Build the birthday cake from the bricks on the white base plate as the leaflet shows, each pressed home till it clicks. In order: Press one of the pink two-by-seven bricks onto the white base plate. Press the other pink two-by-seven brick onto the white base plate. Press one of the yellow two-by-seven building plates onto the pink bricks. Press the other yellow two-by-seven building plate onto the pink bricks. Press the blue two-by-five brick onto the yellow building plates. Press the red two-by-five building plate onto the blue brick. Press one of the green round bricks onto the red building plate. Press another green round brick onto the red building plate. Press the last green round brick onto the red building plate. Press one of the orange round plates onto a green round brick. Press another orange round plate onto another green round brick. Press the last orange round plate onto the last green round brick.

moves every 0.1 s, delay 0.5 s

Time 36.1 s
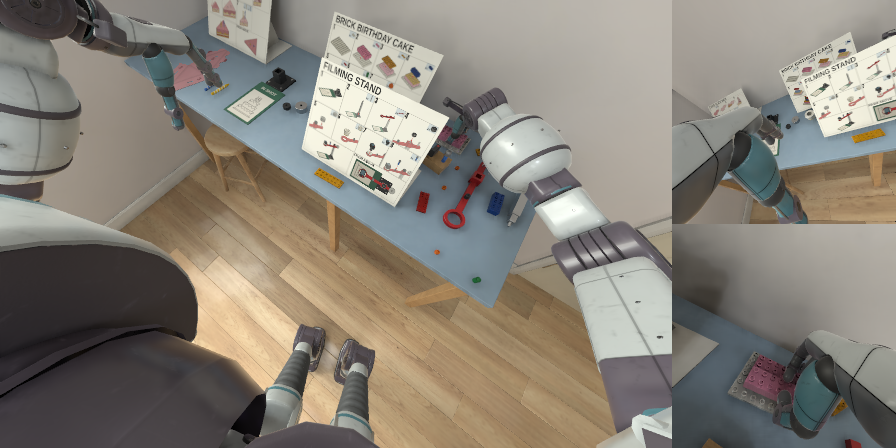C566 R615659413492599508564500576007t524538633i527575635m509556578e625595274 L427582361500600499469499405119t521514652i530370654m506370654e353594273

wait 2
R500500500
R500501500
R500502500
R500503500
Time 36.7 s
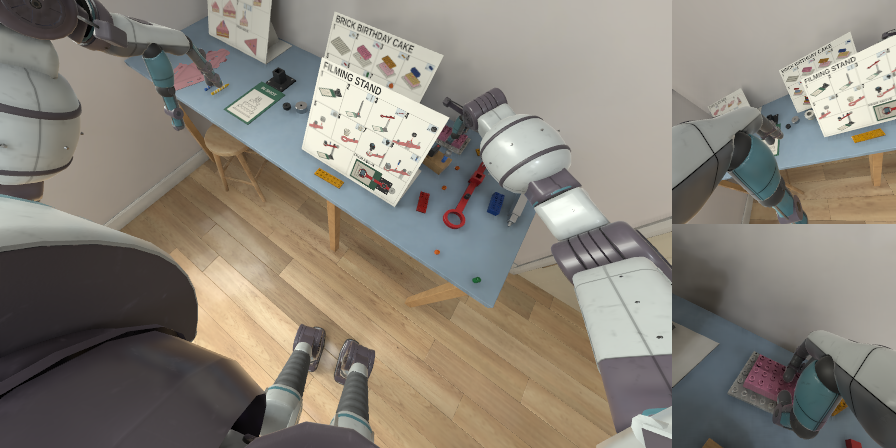C566 R615659413491599507564500576007t524538633i527575635m509556578e625595274 L427582361500600499469499405119t521514652i530370654m506370654e353594272

hold
hold
R500500500
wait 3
R500501500t501506498i501494498
R500502500t500501500i500499500
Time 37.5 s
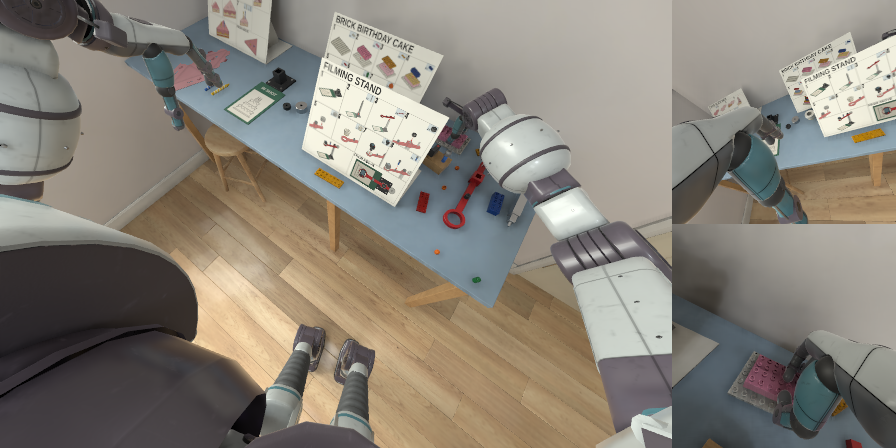C566 R615659413491599508564500576007t524538633i527575635m509556578e625595274 L427582361500600499469499405119t521514652i530370654m506370654e353594273

Rt500499500i500501500
hold
Rt500498500i500502500
hold
Rt500496500i499504500
Rt500496500
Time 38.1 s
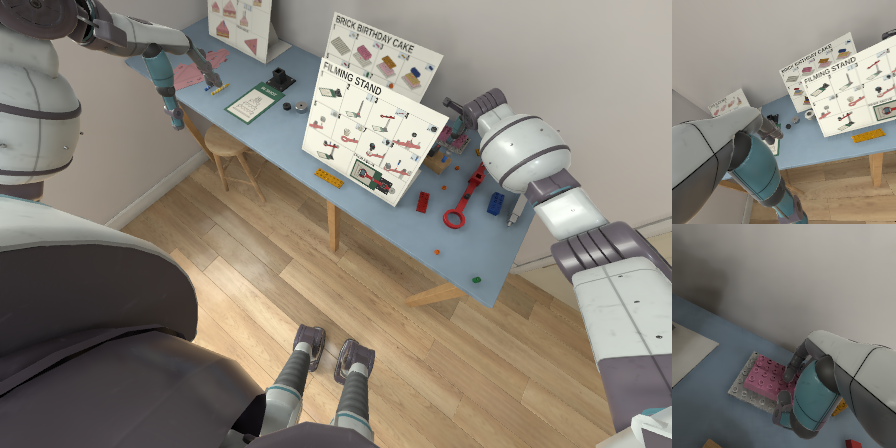C566 R615659413491599508564500576007t524538633i527575636m509556578e624596274 L427582361500600499469499405119t521514652i530370654m506370654e353594273

Rt500496501i499503500
Rt500497501i500502501
Rt500499501i500502501
Rt500502500
R500499500
R500497500
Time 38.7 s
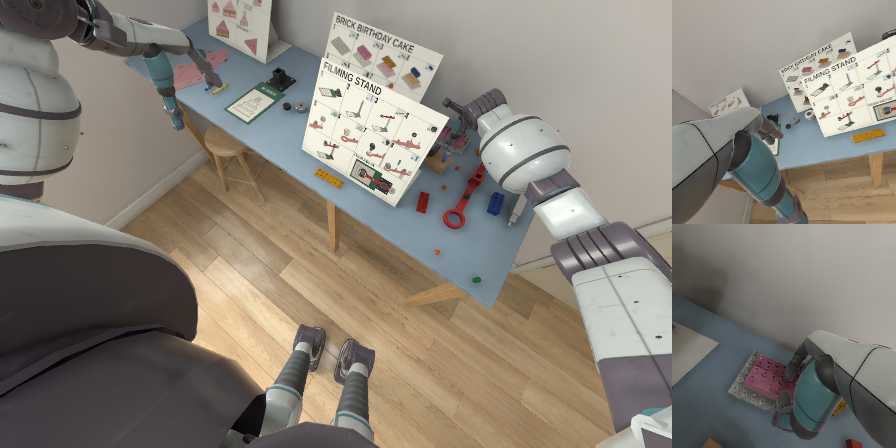C566 R615660413492599508564500576013t524534633i526579635m509556578e624596274 L427582361500600499469499405119t521514652i530370654m506370654e353594273

R499495501
R496494503499500499500t500501500m500499505
R494495504498500498500m500499507
Rt500501500i500499500m500500507
Rm500500507
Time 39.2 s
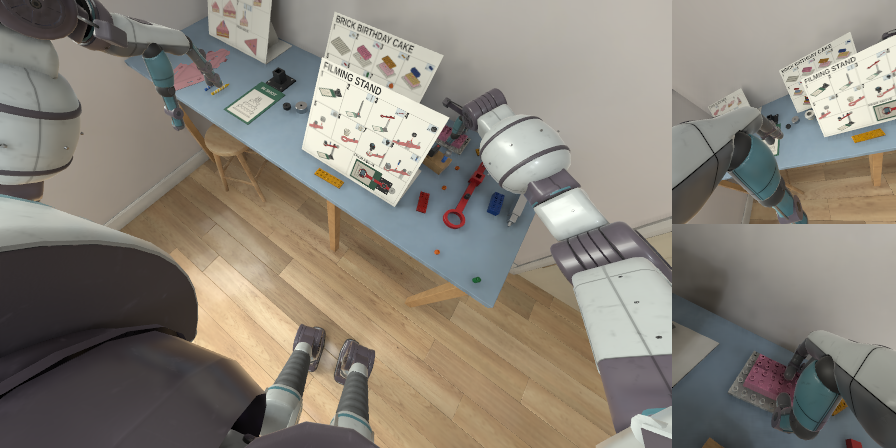C566 R615659413492599508564500576013t524534634i526581636m509556578e625595274 L427582361500600499469499405119t521514652i530370654m506370654e353594272

Rm500500507
Rm500499506
Rt500502500i500497500
Rt500504500i500495500
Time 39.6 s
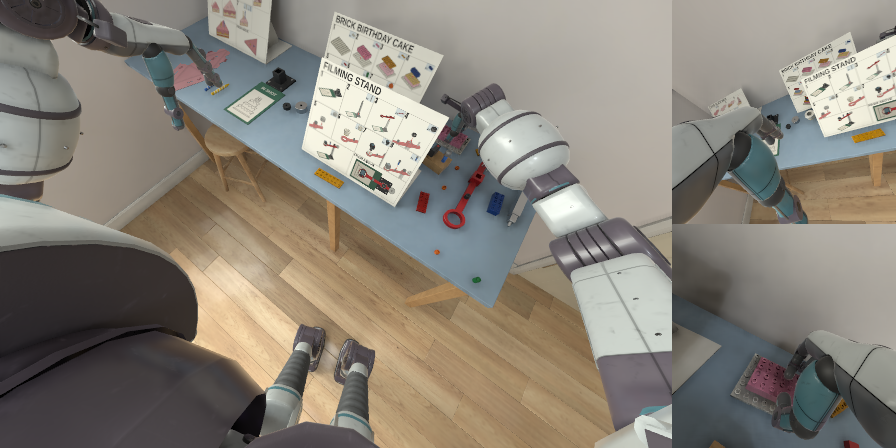C566 R613657414493600506564500576012t524535634i526581636m509555585e624595276 L427582361500600499469499405119t521514652i530370654m506370654e353594272

Rt500504500i501494500
Ri501495500
Rt499503500
Rt500503500
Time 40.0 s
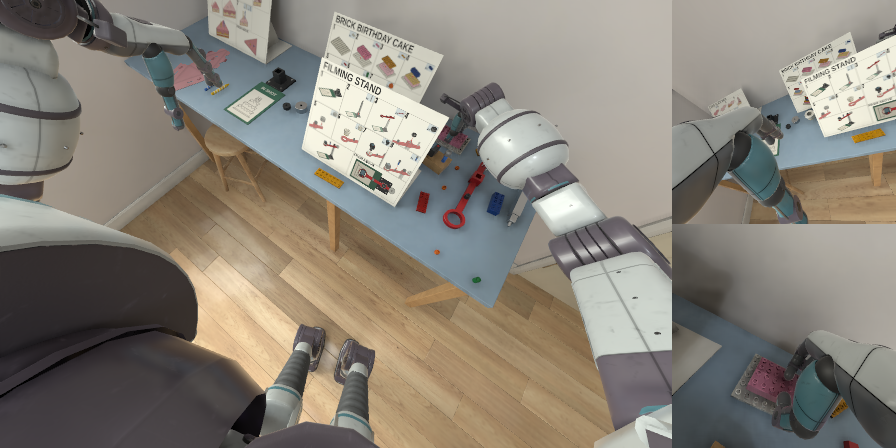C566 R613657414493600506564500576010t524536634i526579636m509554592e623595276 L427582361500600499469499405119t521514652i530370654m506370654e353594273

Rt500504500
Rt500501499i500498499
R500501500i499500500
R500504500t500501500
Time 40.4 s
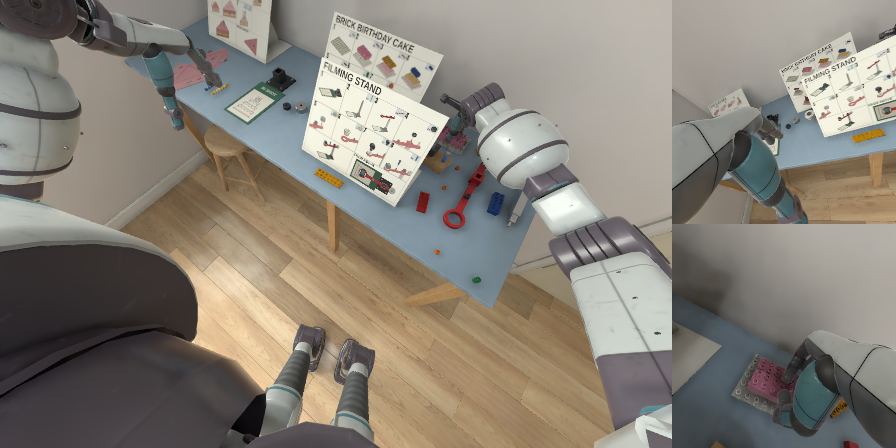C566 R613657414493600506564500576003t524540634i527573636m509554593e623595276 L427582361500600499469499405119t521514652i530370654m506370654e353594272

R500507500i500501500
R500509500
R500511500t500501500
R500516500
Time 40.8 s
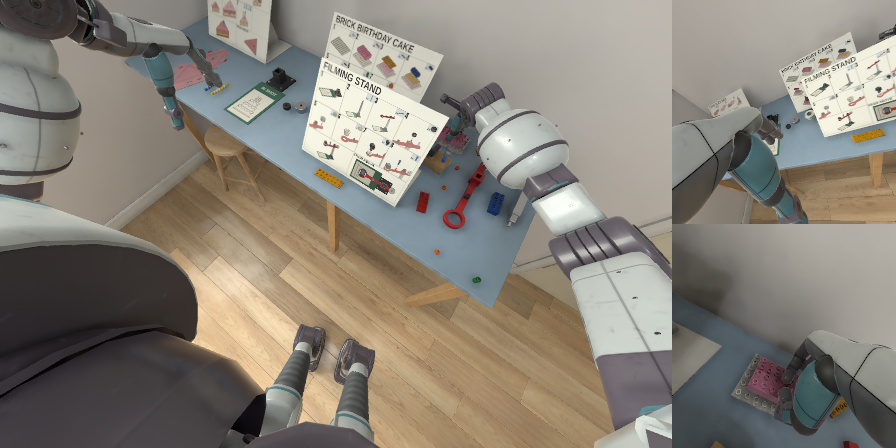C566 R613657414493600506564500576000t524543633i527572635m509554593e623595276 L427582361500600499469499405119t521514652i530370654m506370654e353594272

R500521500t500499501i500501501
R500526500t500501500i500499500
R500530499t501504500i500496500m500500496
R500532499t501507499i501493498
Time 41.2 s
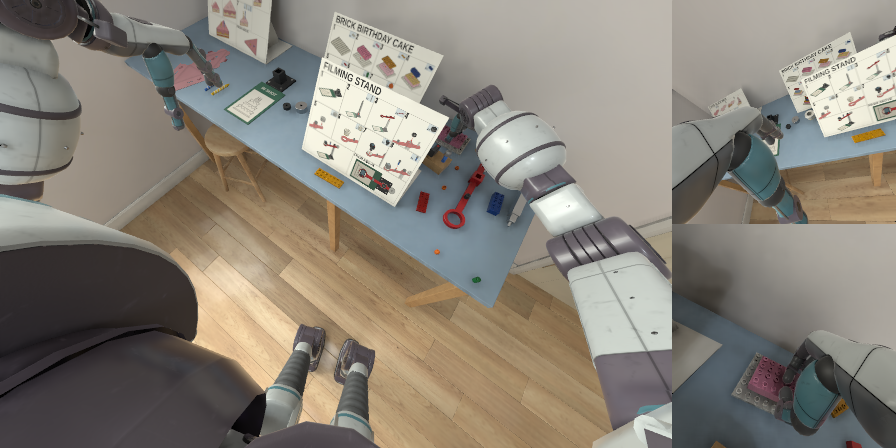C566 R613659414493600506564500576000t524544633i527572635m509554593e623595277 L427582361500600500469499405119t521514652i530370654m506370654e353594273

R500532499m500500496
Rm500500496
R498526497m500500496
R498518497i500497502m500500496e500501500
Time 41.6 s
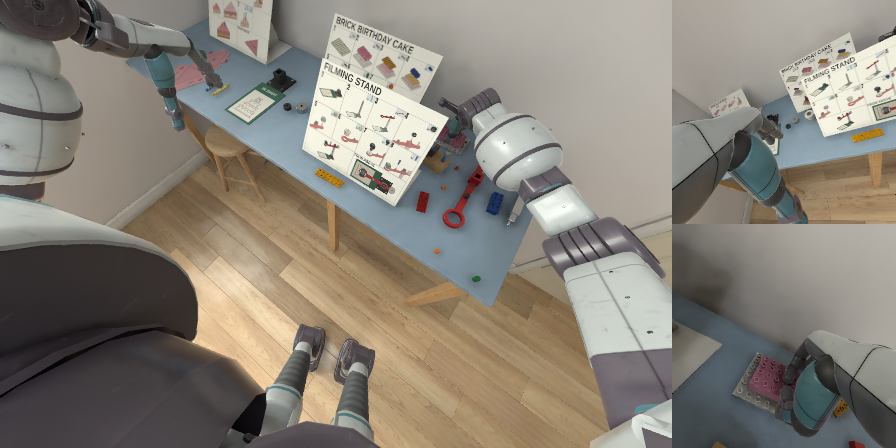C566 R614661416493599508565499576000t524544630i527572632m509554592e622597278 L427582362500600500469500405119t521514652i530370654m506370654e354595274

R497509497
R497500497m500500496
R498495498i500497502
R499495499t500493505i499504504m500500503
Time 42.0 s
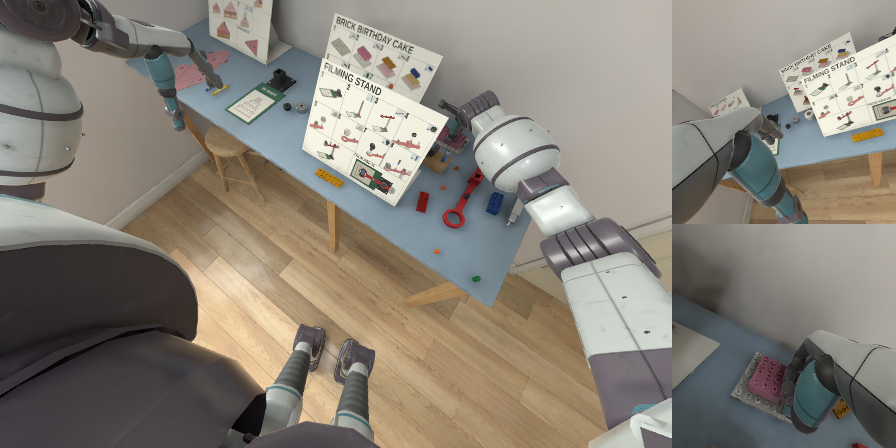C566 R614661416493599509565498576000t525551627i528568629m509555587e622597278 L427583362500600500469500405119t521514652i530370654m506370654e354595274

Ri499505504m500500512
Ri499504502
hold
hold
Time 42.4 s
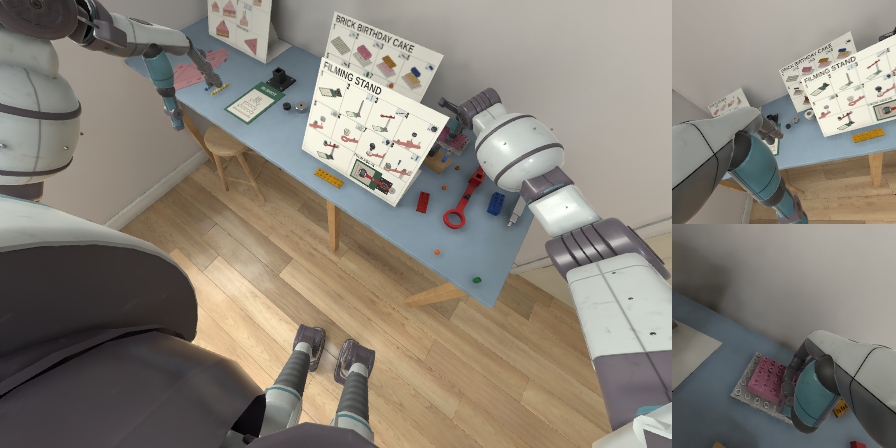C566 R613660413493600506565500576000t525551629i528567632m509555581e623595276 L427582361500600499469499405119t521514652i530370654m506370654e353594272

R500497500t500499500i500501500 L500500500
R500494500t499495500i499505500
R500491500t500492500i499508500
R501492499t500493500
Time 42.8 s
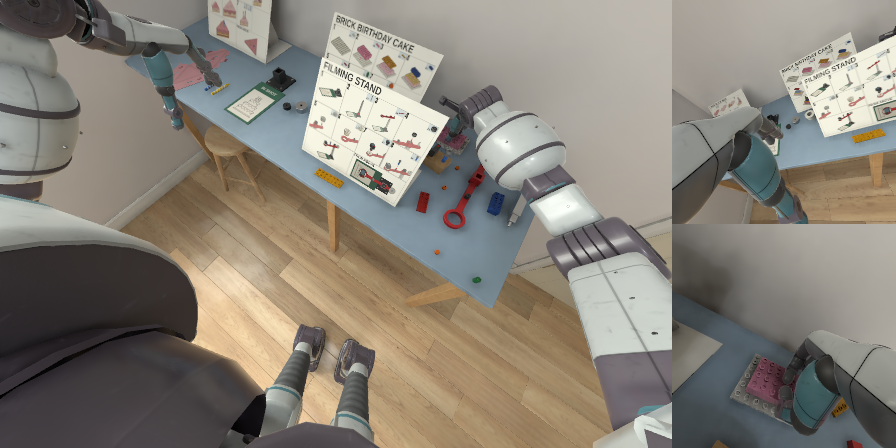C566 R613659414493600506564500576000t525545633i527572635m509554593e623595276 L427582361500600500469500405119t521514652i530370654m506370654e353594273

R505489498500497500500
R510489496500494500500
R520492492500489500500
R529499489499485500500
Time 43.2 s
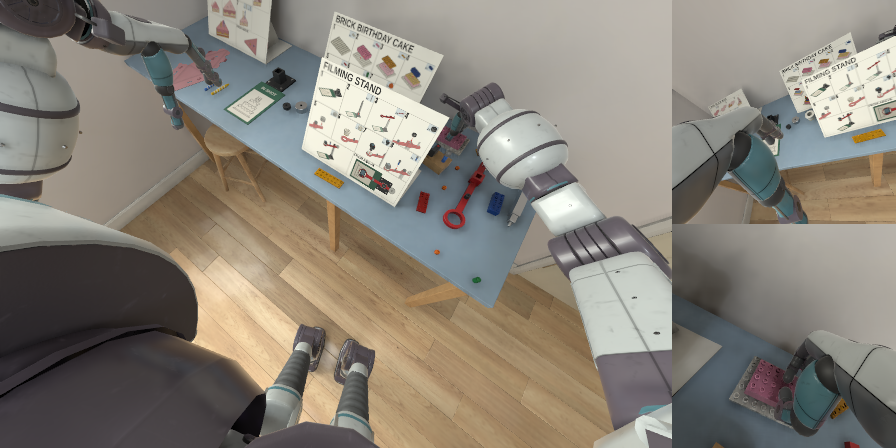C566 R613657414493600506565500576005t524540633i526577635m509555593e623594276 L427582361500600500469500405119t521514652i530370654m506370654e353594273

R534502488499483500500
R535504487500482501500e522489482
R536504487500482501500
R536505487500481501500
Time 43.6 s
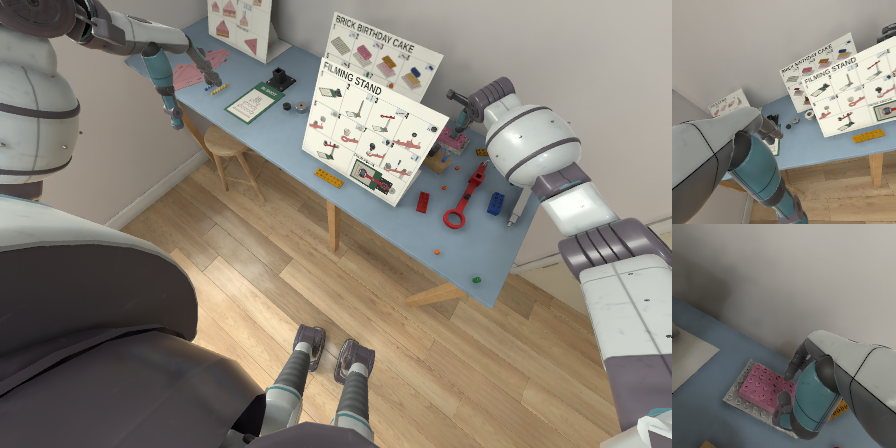C566 R617652412493600505558499582010t524537633i526580635m509555593e628592273 L427582361500600499469499405119t521514652i530370654m506370654e353594273

R535505487500481501500
R535505487500482501500
R534505488500483501500
R530507489500484501500
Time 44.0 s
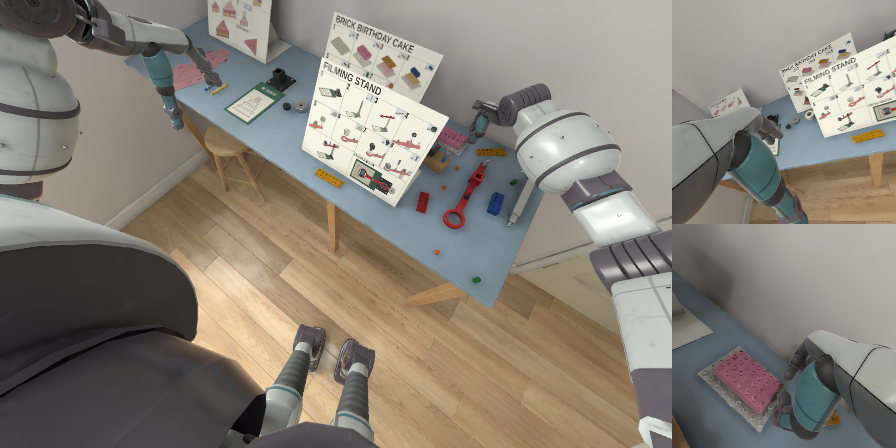C566 R631653407493600503535500594010t524536633i526580635m509555593e636588266 L427582361500600500469500405119t521514652i530370654m506370654e353594273

R521512492500489501500
R511516496500494501500
R503512499
R501504500
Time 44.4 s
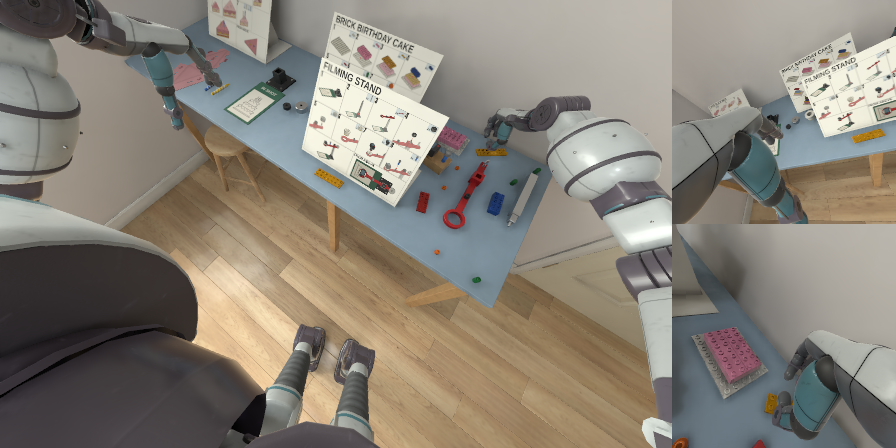C566 R645655402492600501509500600010t524536633i526580635m509555593e640585263 L427582361500600500469500405119t521514652i530370654m506370654e353594273

hold
hold
hold
hold
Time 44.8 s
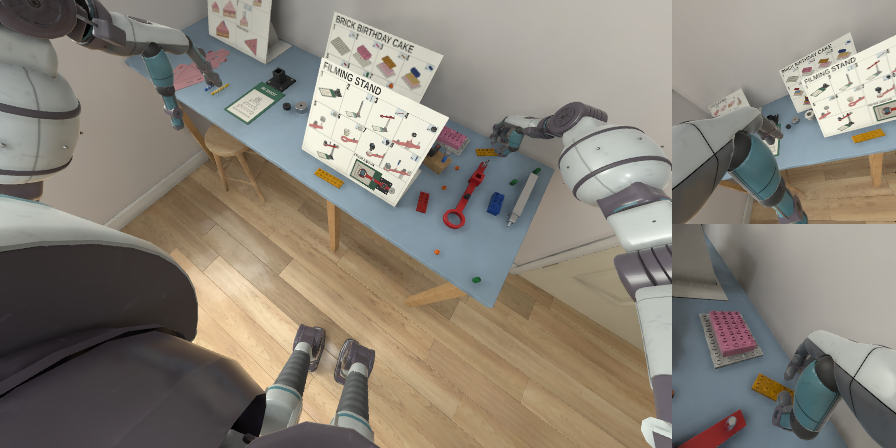C566 R651660400490600500498500600010t524536633i526580635m509555593e639586264 L427582361500600499469499405119t521514652i530370654m506370654e353594273

R500505502t500499500i500501500
R499509503500499499500
R499510503
R499508502500499500500
R500507500
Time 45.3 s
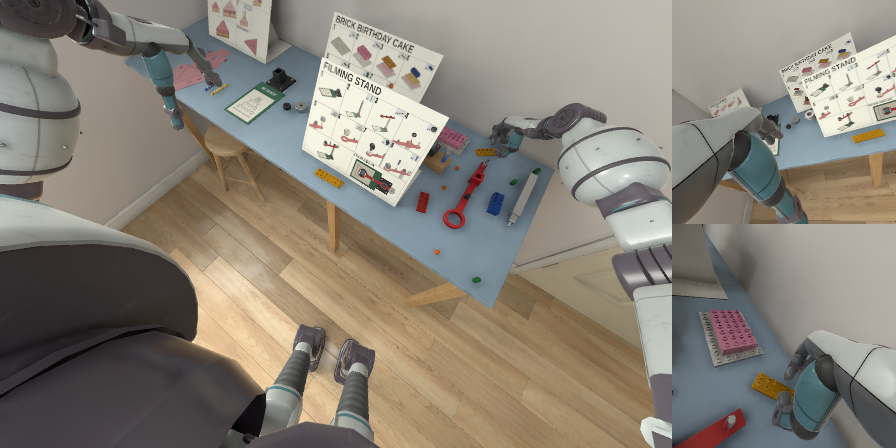C566 R651660400491600500498500600010t524536633i526580635m509555593e639586264 L427582361500600499469499405119t521514652i530370654m506370654e353594273

R500507500
R501507499
R500506500
hold
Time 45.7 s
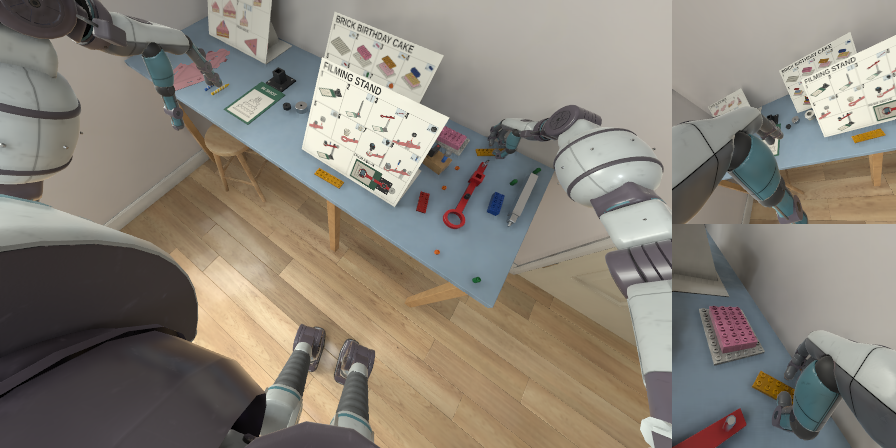C566 R651662401491600500497500600011t524536633i526581635m509555593e637587266 L427582361500600499469499405119t521514652i530370654m506370654e353594273

hold
R500503500
hold
Rt499499502
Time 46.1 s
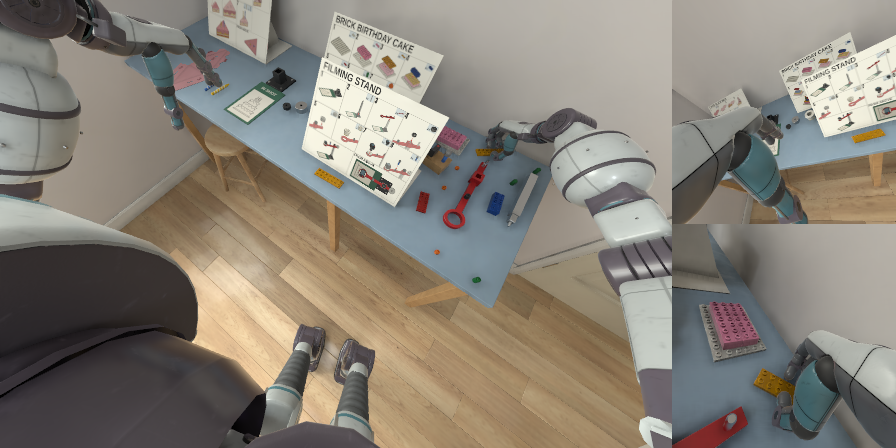C566 R651665401491600500497500600011t524536633i526581635m509555593e636588267 L427582361500600499469499405119t521514652i530370654m506370654e353594273

R500501500
R500499500
hold
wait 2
Rt500501500i500498500
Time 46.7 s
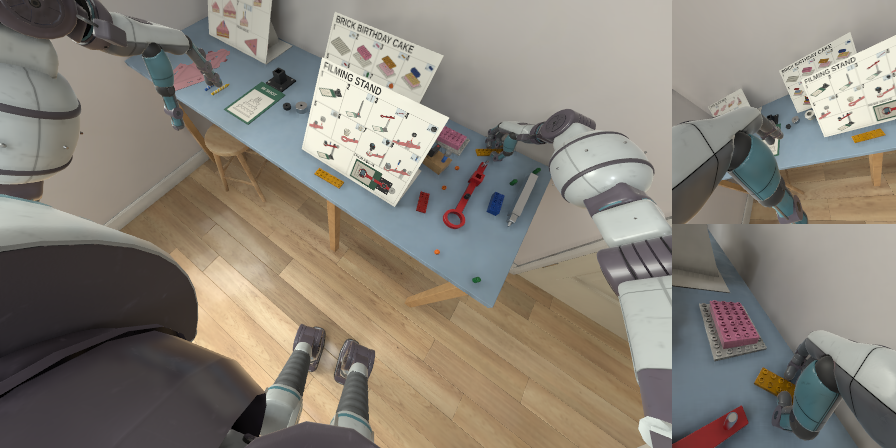C566 R651665401491600500497500600011t524536633i526581635m509555593e636588267 L427582361500600499469499405119t521514652i530370654m506370654e353594273

Rt500504500i500495500
hold
Ri500499500
Rt501502498i501497498m500500499
Rt501505497i501494497m500499496
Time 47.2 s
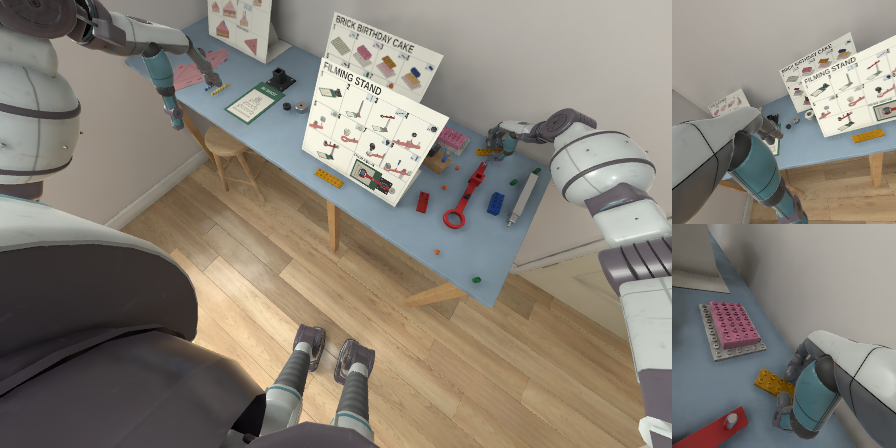C566 R651665401491600500497500600011t524536634i526581635m509555593e636588267 L427582361500600499469499405119t521514652i530370654m506370654e353594273

hold
Rt500503499i500496499m500500496
Ri501496499m500500496
Rt500503499m500500496
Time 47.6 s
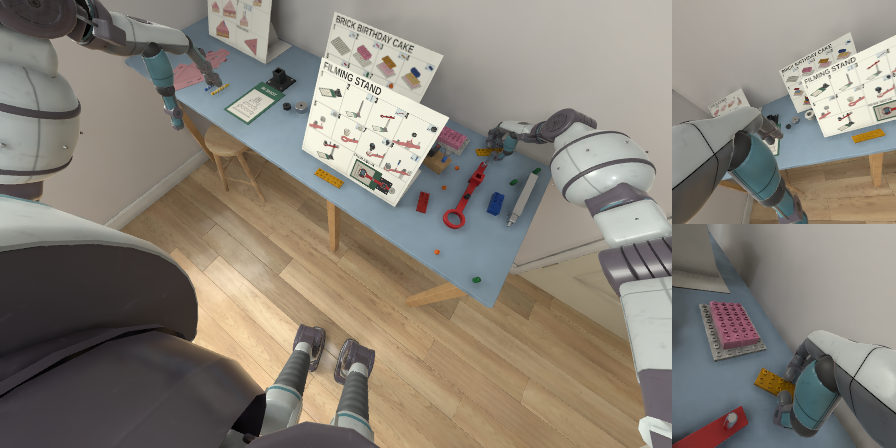C566 R651665401491600500497500600007t524538634i526578636m509555593e636588267 L427582361500600499469499405119t521514652i530370654m506370654e353594273

Ri501496499m500500496
R500500500
R500496500t500504498m500500496
R499490500e506493498
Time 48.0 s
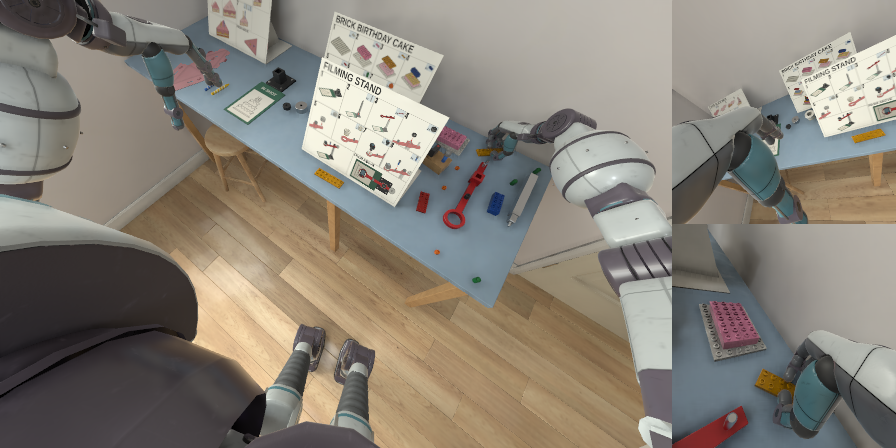C566 R651665401491600500497500600006t524539633i526576635m509554588e636588267 L427582361500600499469499405119t521514652i530370654m506370654e353594273

R496483500500502500500m500500497e510491495
R491479500500504500500m500501498
R479477499499509500500
R469475499499514500500t501505498i501495497m500501498
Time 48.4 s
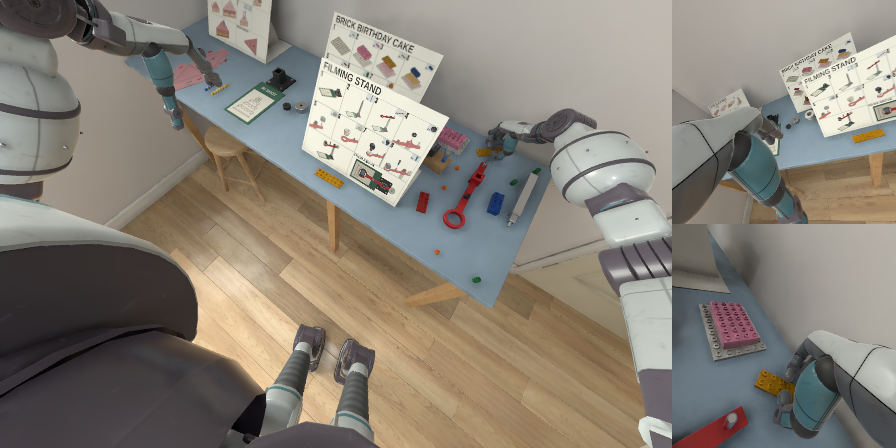C566 R651665401491600500497500600006t524538633i527576635m509554584e636588267 L427582361500600499469499405119t521514652i530370654m506370654e353594273

R461477502500517500500t501506498i501494497
R460482505500518500500t501507498i501493497
R460487512500518500500t501508497i501492496
R461491519500518500500t501509496i501491496
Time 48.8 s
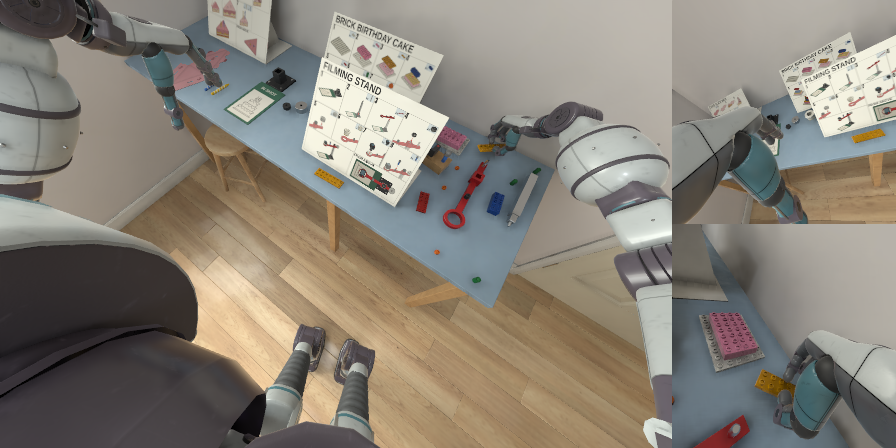C566 R647657400491600500504500600006t524539633i527576636m509555580e641585263 L427582361500600499469499405119t521514652i530370654m506370654e353594273

R463497525500518500500
R467502530500518500500e471506534
R477509533500517500500t502509496
R486514533501515499500
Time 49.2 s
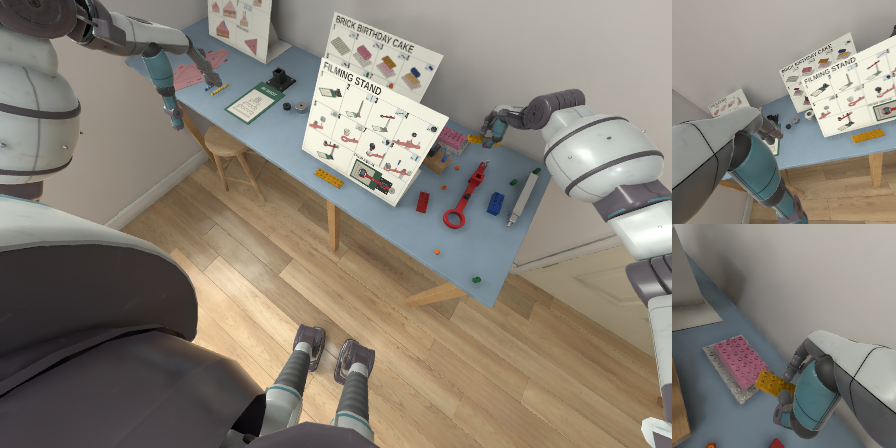C566 R631649403492600502529500596006t524539633i527576635m509555578e641586262 L427582361500600499469499405119t521514652i530370654m506370654e353594273

R493519524500510499500
R497518514500505499500
R501511505
hold
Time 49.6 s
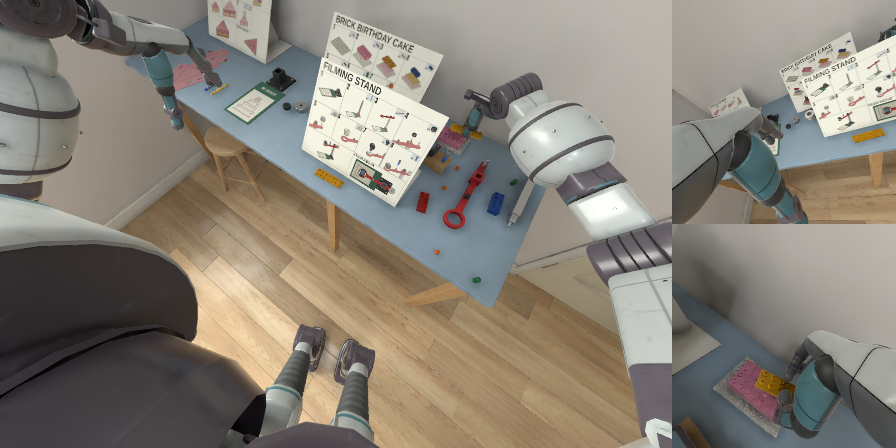C566 R618649414492600504552501585006t524539633i526576636m509555578e630588275 L427582361500600499469499405119t521514652i530370654m506370654e353594273

hold
hold
hold
hold
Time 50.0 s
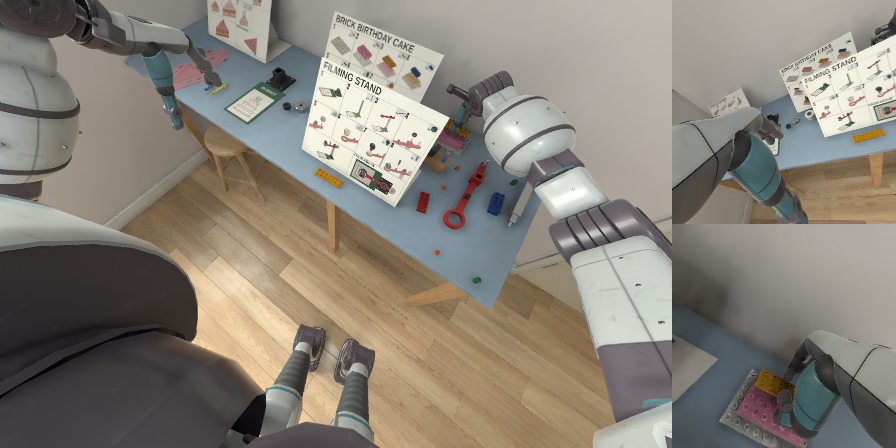C566 R616655421493600505560501580006t524539633i526576636m509555578e621590282 L427582361500600499469499405119t521514652i530370654m506370654e353594272

R497503500501502500500
R495506499502503499500
R496506499
R499503500
